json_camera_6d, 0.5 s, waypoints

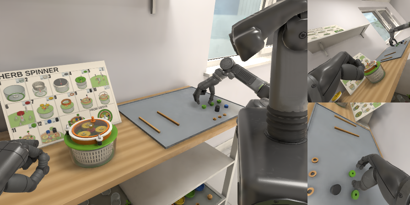R 271 -6 1079, -2 91 40, -100 -1 -3, 45, tips 15 17 125, 24 76 126, 7 76 125, -10 40 66, -21 39 59. L -230 127 409, 10 29 95, -12 95 -27, 0, tips 37 -62 86, 16 -59 127, 6 -45 85, -11 -45 89, -28 -45 87. Base. Camera 467, 2 -91 -40
{"right": {"position": [0.271, -0.006, 1.079], "rotation": [0.020, 0.403, -0.915, -1.000, -0.013, -0.028], "gripper": 0.045, "thumb": [0.015, 0.017, 0.125], "index": [0.024, 0.076, 0.126], "middle": [0.007, 0.076, 0.125], "ring": [-0.010, 0.040, 0.066], "little": [-0.021, 0.039, 0.059]}, "left": {"position": [-0.230, 0.127, 0.409], "rotation": [0.987, 0.086, -0.133, -0.120, 0.954, -0.275], "gripper": 0.000, "thumb": [0.037, -0.062, 0.086], "index": [0.016, -0.059, 0.127], "middle": [0.006, -0.045, 0.085], "ring": [-0.011, -0.045, 0.089], "little": [-0.028, -0.045, 0.087]}, "base": [0.000, 0.000, 0.000]}

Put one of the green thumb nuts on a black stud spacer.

{"right": {"position": [0.271, -0.002, 1.077], "rotation": [0.020, 0.403, -0.915, -1.000, -0.013, -0.028], "gripper": 0.034, "thumb": [0.015, 0.023, 0.124], "index": [0.024, 0.071, 0.125], "middle": [0.007, 0.071, 0.125], "ring": [-0.010, 0.040, 0.066], "little": [-0.021, 0.039, 0.059]}, "left": {"position": [-0.230, 0.126, 0.414], "rotation": [0.987, 0.086, -0.133, -0.120, 0.954, -0.275], "gripper": 0.000, "thumb": [0.021, -0.044, 0.080], "index": [0.018, -0.048, 0.124], "middle": [0.006, -0.043, 0.074], "ring": [-0.010, -0.041, 0.067], "little": [-0.022, -0.039, 0.060]}, "base": [0.000, 0.000, 0.000]}
